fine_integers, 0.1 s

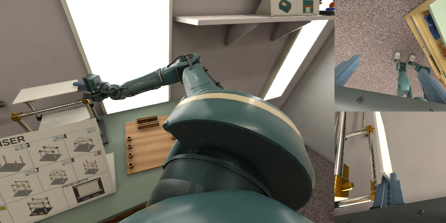R 663 -382 297, 99 16 1, -1 0 100, 3. L 415 339 300, 0 0 -100, 0 -100 0, 110. Base. Head -64 38. Camera 67 -78 572, 34 -71 -62, -90 -44 0
66255,-38248,29749,11228,13226,13349,313,41523,33920,30012,31416,5,-7,11000,0,0,0,-11173,6690

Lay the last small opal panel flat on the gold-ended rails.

66246,-38241,29260,11248,13213,13370,25,41507,33942,29981,31413,7,-6,11000,9,8,1,-11170,6691
